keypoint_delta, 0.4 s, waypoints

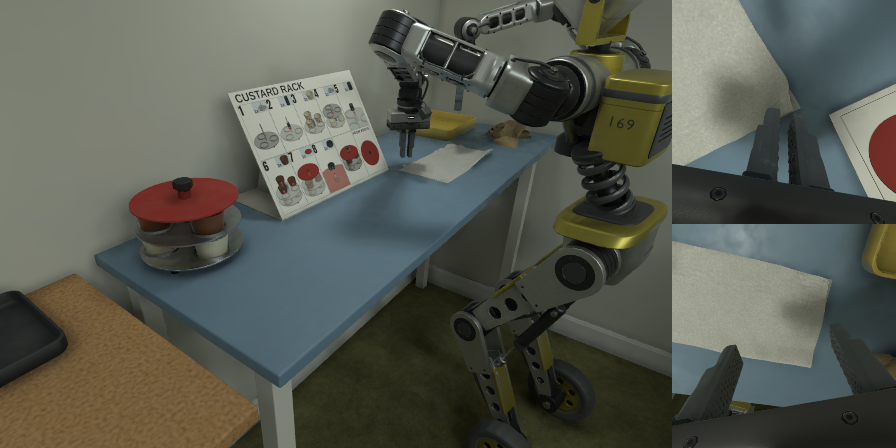R 372 307 1380, 0 100 0, 26 0 97, 73. L 197 410 1220, 0 100 1, -99 0 -13, 9. Base. Camera 463, 0 46 89, 100 0 0

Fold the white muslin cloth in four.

R483509459479501501520501495 L494452465466500482534500517 B500500500
